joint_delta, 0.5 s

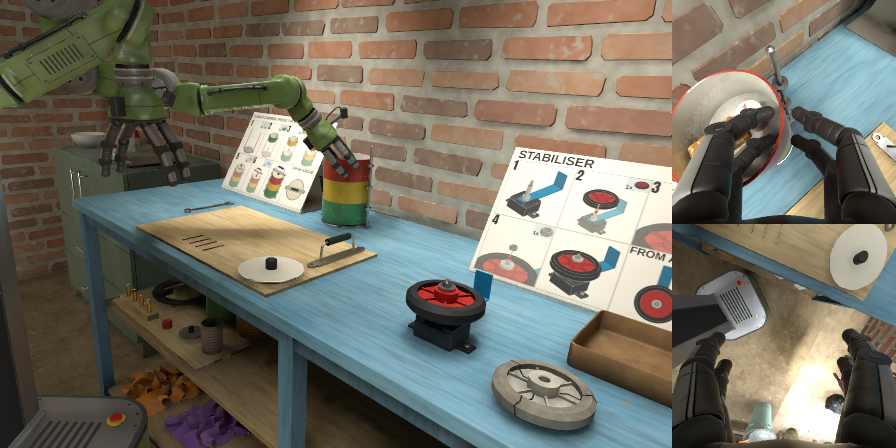R joints -13 -54 96 77 108 163 142, 368 -122 219, 2 4 -100, 93 -38 1, 126, tips 18 -74 147, 18 74 147, -18 74 147, -18 -74 147. L joints 4 12 55 30 9 -66 108, 757 278 172, 65 17 -74, 9 -98 -15, 18, tips 19 16 146, 18 -18 146, -18 -17 146, -18 16 146. Torso joints 743. Base. Camera 688 -965 396, 3 95 -29, 100 -2 4

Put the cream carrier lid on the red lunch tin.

R500499500501500500500500 L490473582520530407529499t500500500i500501500m500499500r500501500 B500500500
